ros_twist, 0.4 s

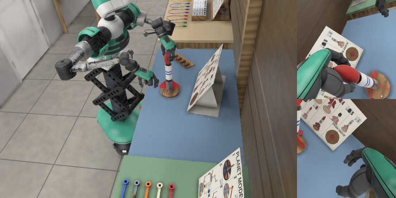R 495 -287 248, 0 0 -100, 91 42 0, 59, tips 15 10 125, 23 83 126, 7 84 126, -10 40 66, -21 39 60. L 493 -36 274, 0 1 -100, -91 41 0, 35, tips 15 -21 124, 24 -71 125, 6 -71 125, -10 -43 56, -22 -42 51. Base. Camera 1163 -1250 1193, -43 61 -67, 86 50 -10

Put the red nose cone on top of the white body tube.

right_twist: {linear: {x: 0.000, y: 0.000, z: 0.000}, angular: {x: 0.00, y: 0.00, z: 0.00}}
right_gripper: {position: 0.059}
right_thumb: {thumb_x: 0.000, thumb_y: 0.000, thumb_z: 0.000}
right_index: {index_x: 0.000, index_y: 0.000, index_z: 0.000}
right_middle: {middle_x: 0.000, middle_y: 0.000, middle_z: 0.000}
right_ring: {ring_x: 0.000, ring_y: 0.000, ring_z: 0.000}
right_little: {little_x: 0.000, little_y: 0.000, little_z: 0.000}
left_twist: {linear: {x: 0.000, y: 0.000, z: -0.007}, angular: {x: -0.01, y: 0.00, z: 0.00}}
left_gripper: {position: 0.020}
left_thumb: {thumb_x: 0.000, thumb_y: 0.000, thumb_z: 0.000}
left_index: {index_x: 0.000, index_y: 0.000, index_z: 0.000}
left_middle: {middle_x: 0.000, middle_y: 0.000, middle_z: 0.000}
left_ring: {ring_x: 0.000, ring_y: 0.000, ring_z: 0.000}
left_little: {little_x: 0.000, little_y: 0.000, little_z: 0.000}
cmd_vel: {linear: {x: 0.000, y: 0.000}, angular: {z: 0.000}}
